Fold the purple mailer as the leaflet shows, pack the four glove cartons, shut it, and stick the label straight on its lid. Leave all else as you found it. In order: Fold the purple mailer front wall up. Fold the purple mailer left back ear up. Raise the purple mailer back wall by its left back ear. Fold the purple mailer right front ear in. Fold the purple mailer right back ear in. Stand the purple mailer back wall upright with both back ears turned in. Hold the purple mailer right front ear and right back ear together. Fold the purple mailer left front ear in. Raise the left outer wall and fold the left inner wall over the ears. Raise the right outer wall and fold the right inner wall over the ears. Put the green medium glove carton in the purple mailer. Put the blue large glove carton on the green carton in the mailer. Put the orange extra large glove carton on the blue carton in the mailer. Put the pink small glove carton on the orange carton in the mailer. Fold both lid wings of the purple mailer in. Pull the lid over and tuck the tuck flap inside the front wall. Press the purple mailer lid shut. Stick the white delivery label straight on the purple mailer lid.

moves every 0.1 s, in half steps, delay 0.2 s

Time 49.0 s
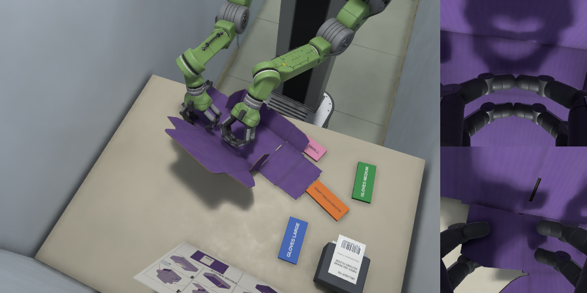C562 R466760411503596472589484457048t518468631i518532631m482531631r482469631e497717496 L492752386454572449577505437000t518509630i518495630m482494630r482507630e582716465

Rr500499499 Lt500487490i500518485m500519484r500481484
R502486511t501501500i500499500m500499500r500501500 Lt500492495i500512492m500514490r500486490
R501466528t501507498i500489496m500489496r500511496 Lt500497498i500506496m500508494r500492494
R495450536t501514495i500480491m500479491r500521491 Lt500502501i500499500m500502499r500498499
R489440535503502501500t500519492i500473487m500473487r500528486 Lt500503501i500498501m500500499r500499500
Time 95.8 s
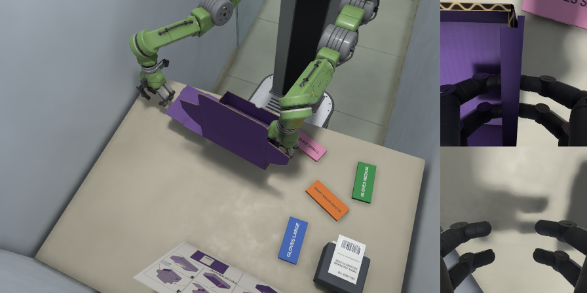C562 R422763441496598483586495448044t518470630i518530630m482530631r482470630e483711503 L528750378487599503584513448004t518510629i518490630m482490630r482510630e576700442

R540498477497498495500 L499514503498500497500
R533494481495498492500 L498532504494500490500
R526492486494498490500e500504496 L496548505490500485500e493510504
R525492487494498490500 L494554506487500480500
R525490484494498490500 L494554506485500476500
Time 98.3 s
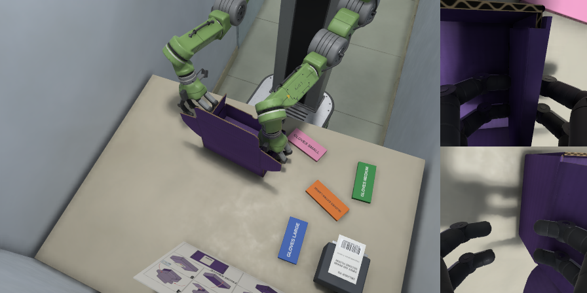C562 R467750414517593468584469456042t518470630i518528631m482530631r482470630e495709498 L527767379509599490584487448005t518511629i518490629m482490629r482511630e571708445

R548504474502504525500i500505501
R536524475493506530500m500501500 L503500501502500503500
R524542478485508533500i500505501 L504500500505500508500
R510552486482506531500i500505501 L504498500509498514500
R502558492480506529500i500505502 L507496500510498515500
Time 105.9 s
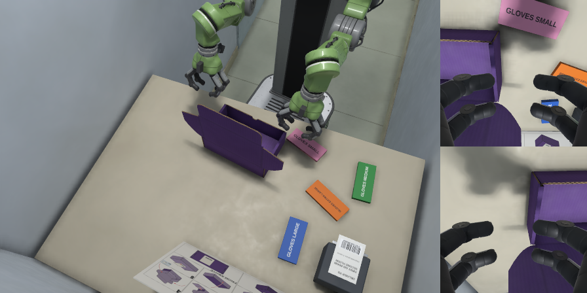C562 R472729426489596476586497449040t518472631i518528631m482528631r482472631e504705505 L544728384485597481585503448039t519528631i518472630m482472630r482528630e586703456

hold
hold
hold
R503498505
L501496502
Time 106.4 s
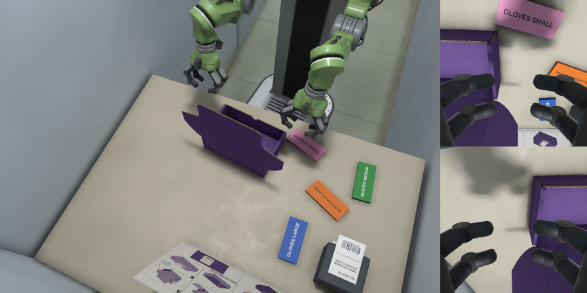C562 R472728427490597477586497449040t518472631i518528631m482528631r482472631e504703505 L545727384485597481585503447039t519528631i518472630m482472630r482528630e586703456

hold
hold
R501498502
Lt500503503i500497503m500497503r500503503
Lt500513510i500485512m500485512r500515512
Lt500528516i500468517m500469517r500531517
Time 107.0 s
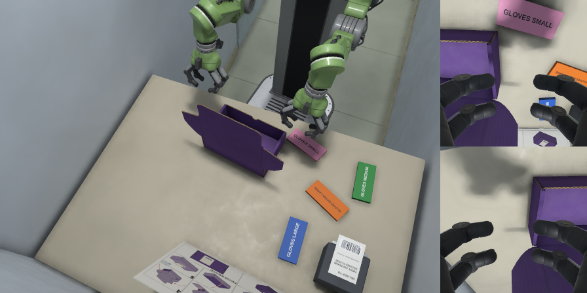C562 R472728428490597477586497449040t518472631i518528631m482528631r482472631e504703505 L545727384485597481585503447039t519528631i518472630m482472630r482528630e586703456

Lt500537512i500461512m500461512r500539512
Lt500528505i500474505m500474505r500526505
Lt500517500i500485499m500485499r500515499
Lt500508499m500494499r500506499
hold
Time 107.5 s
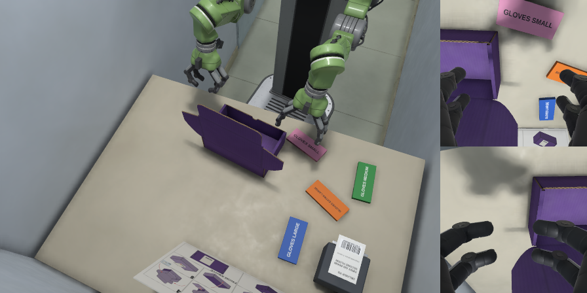C562 R472728428490597477586497449040t518472631i518528631m482528631r482472631e504703505 L545727384485597481585503447119t519566648i518432648m482432648r482568648e586703456

hold
hold
Rt500497503i500503503m500503503r500497503
Rt500487512i500515512m500514512r500485512
Rt500470516i500531516m500531516r500469516
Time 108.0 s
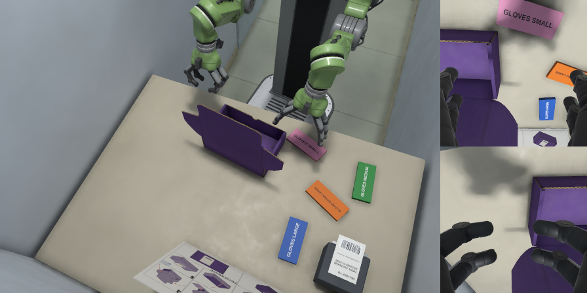C562 R472728428490597477586497449040t518472631i518528631m482528631r482472631e504703505 L545727384485597481585503447126t519575647i518426647m482426647r482574647e586703456

Rt500461511i500539511m500539511r500461511
Rt500473504i500526505m500526505r500474505
Rt500485500i500515500m500516500r500484500
Rt500494499m500506499
hold
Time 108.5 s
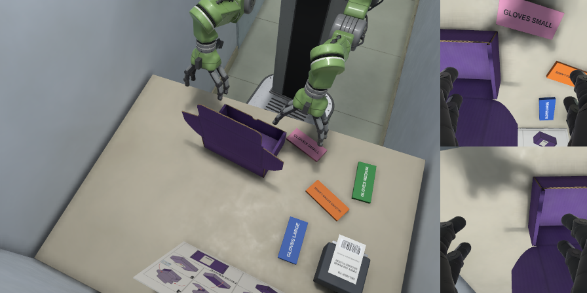C562 R472728428490597477586497449120t518432647i518568647m482568647r482432647e504703505 L545727384485597481585503447126t519574647i518426647m482426647r482574647e586703456

Rt500501500i500499500m500499500r500501500 L501500502t500498500i500501500m500501500r500499500
Rt500509500i500493500m500494500r500507500 L521512484502496499500t500493500i500507500m500507500r500493500
Rt500513500i500489500m500488500r500512500 L551528458506492494500t500488500i500512500m500512500r500488500
Ri500489499m500489499r500510499 L571536443507490493500t500490500i500511500m500511500r500489500
Rt500507499i500490499m500490499r500510499 L575538443507490493500t500492499i500511499m500511499r500489499
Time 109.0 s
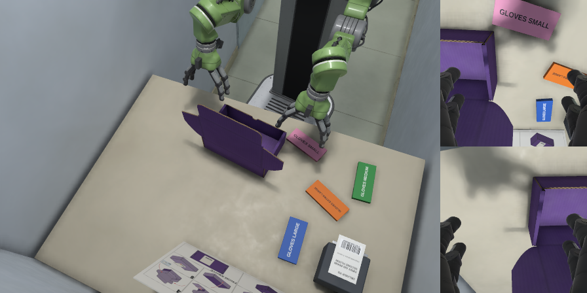C562 R472728428490597477586497449120t518433647i518568647m482569647r482431647e504703505 L548729381486597482586503449122t519569647i518431647m482431647r482569647e587703455

Rt500505500i500491500m500491500r500510500 L579536445507490493500t500494500i500509500m500510500r500490500
Rt500505500i500495500m500495500r500505500 L582534450507490493500t500495500i500504500m500504500r500496500
Rt500504500i500499500m500498500r500501500 L584532456507492493500t500494500i500503500m500503500r500497500
Rt500504501i500485500m500485500r500514500 L587532462507492493500t500499500i500510500m500509500r500491500
Rt500498500i500498500m500498500r500502500e501492502 L591530464507490493500t500505500i500501500m500500499r500500499e521510458
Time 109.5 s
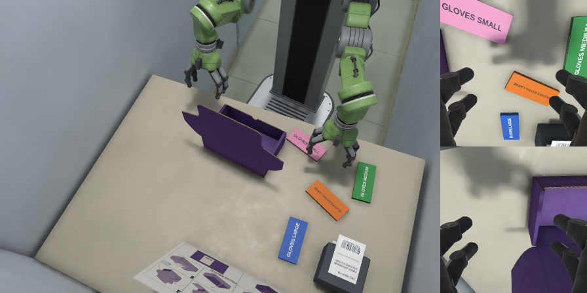C562 R472728428490597477586497449094t518444647i518555647m482555647r482445647e504703505 L569739366494599490590501457095t519557647i518445647m482445647r482555647e589703444

Rt500499500i500498500m500498500r500502500 L593528467508490495500t500499500i500499500m500499500r500501500e524506459
Rt500501500i500506500m500506500r500495500 L593526472508492495500m500497500r500503500
Rt500502500m500503500 L594526476508492495500
L567518486505494497500
L528506496
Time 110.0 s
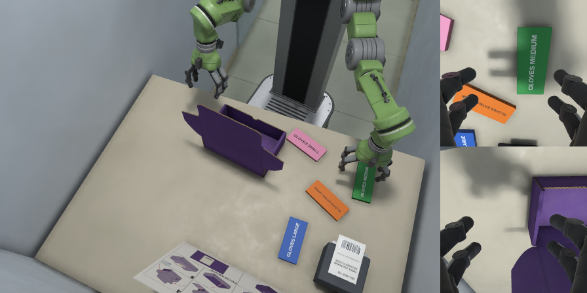C562 R472728428490597477586497450090t518446647i518551647m482552647r482448647e504702506 L594748356499600498594501465091t519554647i518447647m482447647r482553647e596704434

hold
hold
hold
hold
hold
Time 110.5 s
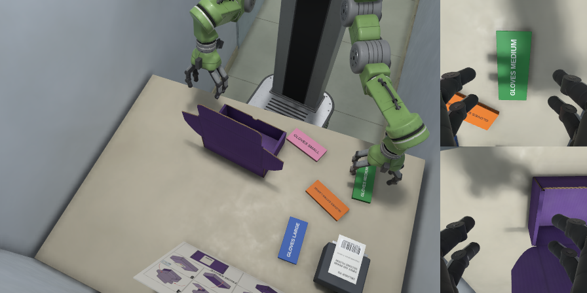C562 R472728428490597477586497449090t518447647i518553647m482552647r482447647e504702506 L600749355500600500594500466090t519554647i518447647m482447647r482553647e599703431

R498500501 L498498501
R498500501
hold
hold
L499526503t500495500i500504500m500504500r500496500
L499552503t500489500i500509500m500510500r500490500
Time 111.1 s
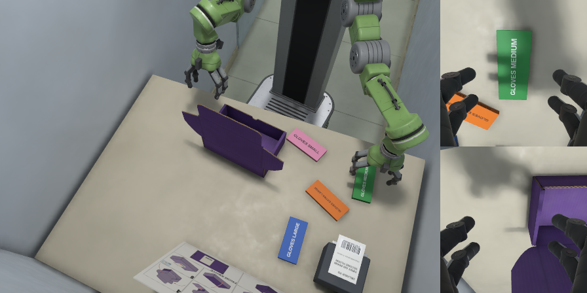C562 R472728427490597477586497449090t518447647i518553647m482552647r482447647e504702505 L600750355500600500594500466090t519554647i518447647m482447647r482553647e599703430

L500560504t500488500i500512500m500512500r500488500
L499554503i500512500m500512500r500488500
L498546504t500496500i500512500m500512500r500488500
L498538504t500497500i500510500m500511500r500489500
L500526504t500494500i500505500m500505500r500495500
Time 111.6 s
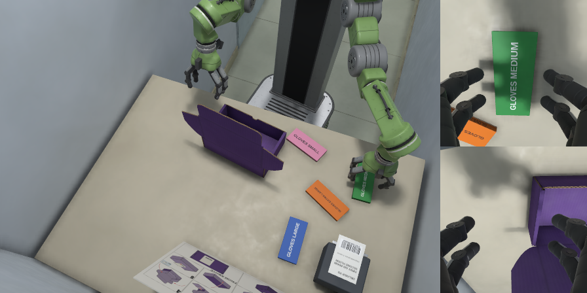C562 R472728427490597477586497449090t518447647i518553647m482552647r482447647e504702505 L600762355500600500594500467067t519542647i518459647m482458647r482542647e599709432

L500514504t500500499i500501500m500501500r500499500
L500512504t500498499i500506499m500506499r500493499
Lt500495499i500512498m500512498r500487498
Lt500493499i500513497m500513497r500486497
Lt500493499i500514497m500514497r500484497
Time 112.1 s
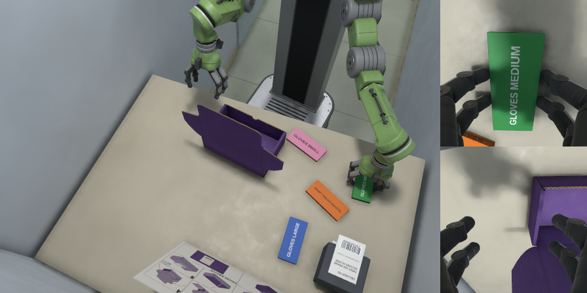C562 R472728428490597477586497449090t518447647i518553647m482552647r482447647e504702505 L600768355500600499594500467057t519538646i518465646m482465647r482536647e599712432

Lt500493499i500515497m500515497r500483497
Lt500492499
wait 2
L490478506500504500500t500493499
L479452511500510500500
L463438516500520500500
L449442525502528499500
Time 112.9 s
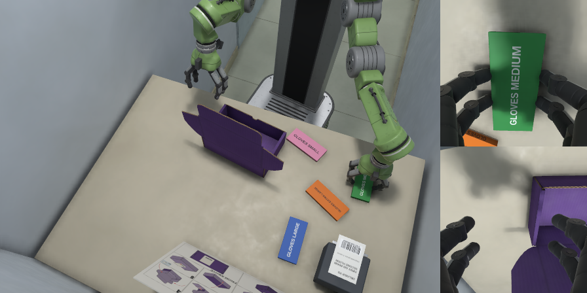C562 R472728427490597477586497449090t518447647i518553647m482552647r482447647e504702505 L599765356500600499593500465053t519536646i518467646m482467646r482535646e598711433

L434444530500534500500
L422446533500540500500
L417452534503544501500
L415458535503546501500
L412466537500546500500
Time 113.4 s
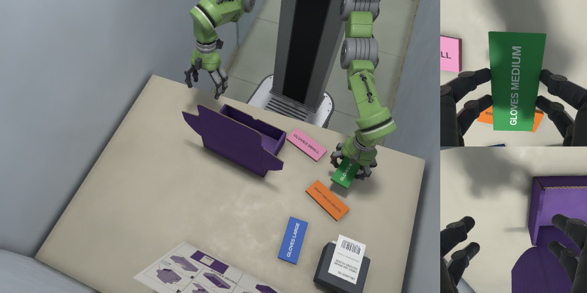C562 R472728428490597477586497449090t518447647i518553647m482552647r482447647e504702505 L582750363500600499579499438053t519536646i518467646m482467646r482535646e593707437

L410474538500546500500
L409484539501548502500
L407490540501550502500
L404496539501550502500
Re499502498 L404498539500550500500e465488508
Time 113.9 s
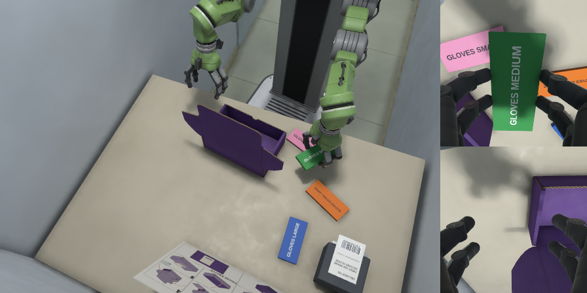C562 R472728427490597477586497449090t518447647i518553647m482552647r482447647e504702505 L558744372500600499545499411053t519536646i518468646m482467646r482535646e585704441

L407498540500548500500
L407496540501548502500
L407496540501550502500
L409496539501550502500
L409494539500550500500
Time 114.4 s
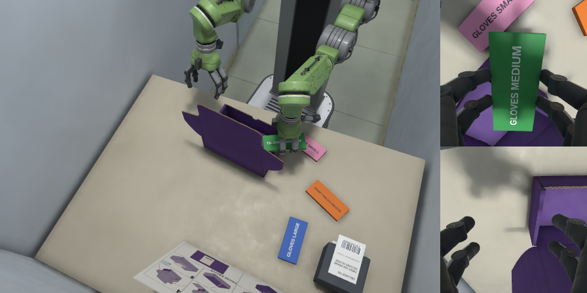C562 R472728428490597477586497449090t518447647i518553647m482552647r482447647e504703505 L532743383500600500500500400053t519536646i518468646m482467646r482535646e576702444

L406492538498548501500
L407492540499548503500
L415494537501546502500
L448494523501528502500
L482496509
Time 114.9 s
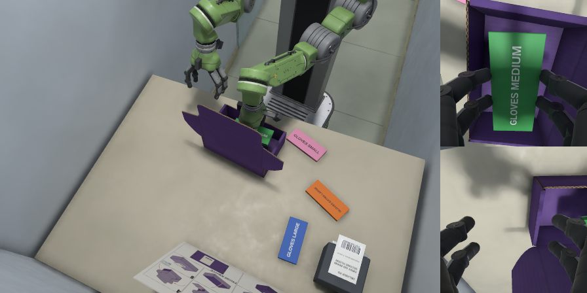C562 R472728428490597477586497449090t518447647i518553647m482552647r482447647e504703505 L507742393500600500455500411053t519536646i518468646m482467646r482535646e563700444

hold
hold
hold
hold
L503498501
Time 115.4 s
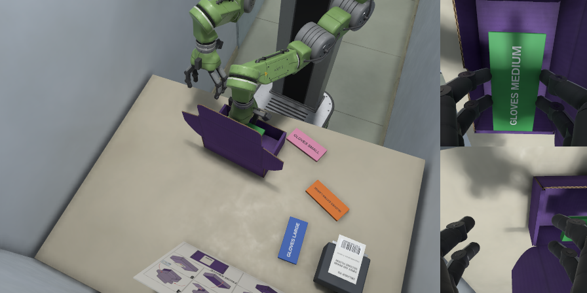C562 R472728428490597477586497449090t518447647i518553647m482552647r482447647e504703505 L502742395500600500447500415053t519536646i518468646m482467646r482535646e559699444

L504498500
hold
hold
hold
L501532502
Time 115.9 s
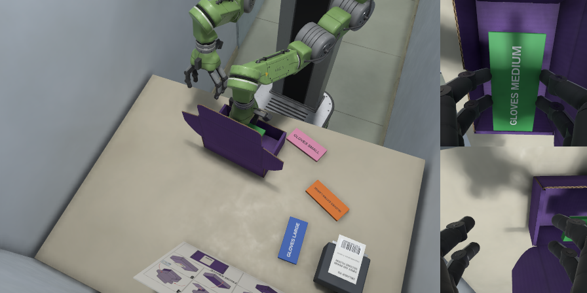C562 R472728428490597477586497449090t518447647i518553647m482552647r482447647e504702505 L503742395500600500448500415053t519536646i518468646m482467646r482535646e559699444

Re499498498 L501566502e502546503
L501578502
L500572500
L500560500498502501500
L504550502
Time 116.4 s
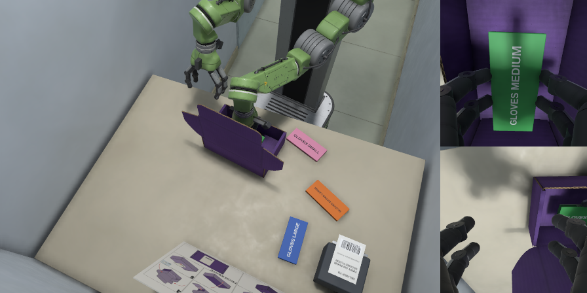C562 R472728428490597477586497449090t518447647i518553647m482552647r482447647e504702506 L503755395500600500448500415053t519536646i518468646m482467646r482535646e560707444

L502538503
L502528503
L501514502
hold
hold
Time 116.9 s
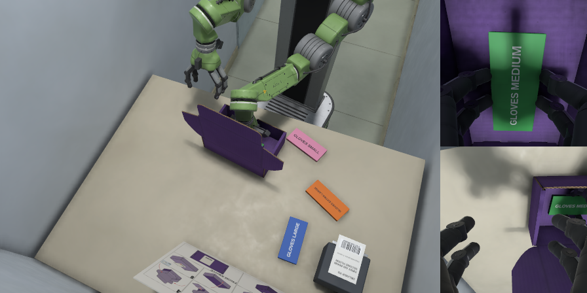C562 R472728428490597477586497449090t518447647i518553647m482552647r482447647e504702506 L503767395500600500447500415053t519536646i518468646m482467646r482535646e561712445

hold
Lt500496499i500507499m500507499r500491499
Lt500501500i500501500m500501500r500499500
Li500499500m500499500r500501500
Lt500501500i500499500m500498500r500501500
Lt500502500i500498500m500498500r500501500
Lt500503500i500498500m500498500r500502500
Lt500508500i500489500m500490500r500509500
Lt500512500i500485500m500485500r500513500
Lt500511500i500485500m500485500r500513500
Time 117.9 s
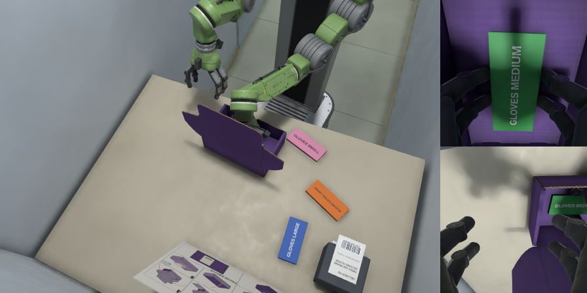C562 R472728428490597477586497449090t518447647i518553647m482552647r482447647e504702505 L503767395500600500447500415059t519539646i518465646m482464646r482538646e561712445

hold
hold
hold
hold
hold
